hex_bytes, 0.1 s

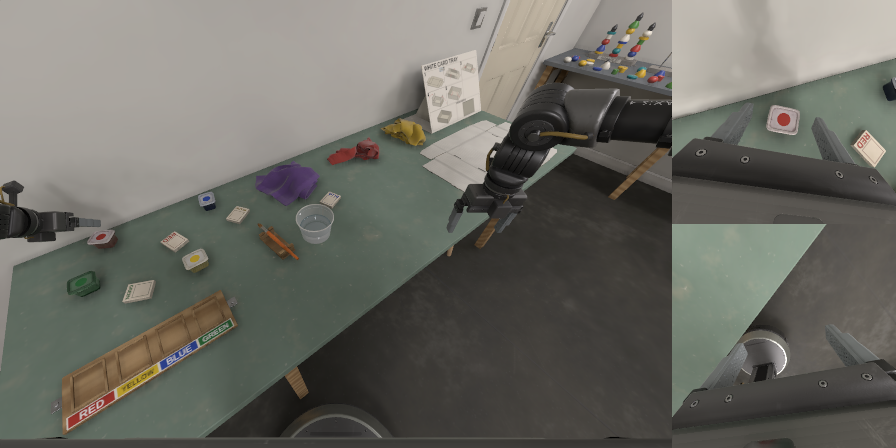R 346 475 417, 0 100 0, 100 0 0, 110. L -724 531 475, -8 77 64, 99 0 12, 83. Base. Head 0 48. Camera 639, 0 74 67, 100 0 0

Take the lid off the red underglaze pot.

8008008008008008000007D382E8938008008003ED800800800800800
